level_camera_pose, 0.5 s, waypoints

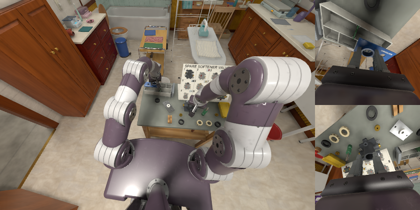R 243 593 367, 13 94 32, -93 0 37, 32. L -26 648 623, -5 95 31, -99 -1 -15, 36. Base. Camera 772, 0 85 53, 100 0 0
R561648342513594532407500537032 L493662406495595531401499485036 B500500500

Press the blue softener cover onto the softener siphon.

L494666419496595532401499489026
